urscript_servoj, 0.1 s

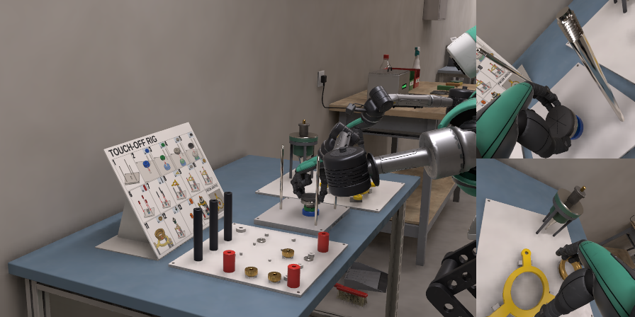R joints 91 67 -78 125 -127 96 -92, 487 -262 137, 0 0 -100, 83 -56 0, 96, tips 15 -12 123, 21 106 124, 4 106 125, -13 107 122, -28 104 102. L joints 83 31 -82 107 43 -79 68, 522 4 66, 0 0 -100, -99 17 0, 50, tips 15 -13 124, 24 -78 125, 6 -78 125, -10 -42 56, -22 -42 51. Torso joints 225. Base. Camera -87 1592 587, 46 -86 -24, -88 -47 1
servoj([1.5862, 1.1612, -1.3696, 2.1800, -2.2178, 1.6704, -1.6064]) # right
rq_move(0) # right
set_thumb([0.015, -0.012, 0.123]) # right
set_index([0.021, 0.106, 0.124]) # right
set_middle([0.004, 0.106, 0.125]) # right
set_ring([-0.013, 0.107, 0.122]) # right
set_little([-0.028, 0.104, 0.102]) # right
servoj([1.4441, 0.5377, -1.4323, 1.8725, 0.7477, -1.3730, 1.1854]) # left
rq_move(121) # left
set_thumb([0.015, -0.013, 0.124]) # left
set_index([0.024, -0.078, 0.125]) # left
set_middle([0.006, -0.078, 0.125]) # left
set_ring([-0.010, -0.042, 0.056]) # left
set_little([-0.022, -0.042, 0.051]) # left
set_torso([0.225])
set_base([0.000, 0.000, 0.0000])

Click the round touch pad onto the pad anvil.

servoj([1.5863, 1.1602, -1.3696, 2.1780, -2.2177, 1.6700, -1.6073]) # right
servoj([1.4409, 0.5373, -1.4356, 1.8712, 0.7446, -1.3710, 1.1866]) # left
rq_move(162) # left
set_thumb([0.018, -0.049, 0.115]) # left
set_index([0.022, -0.061, 0.122]) # left
set_middle([0.005, -0.062, 0.121]) # left
set_ring([-0.011, -0.043, 0.055]) # left
set_base([0.000, 0.000, 0.0001])
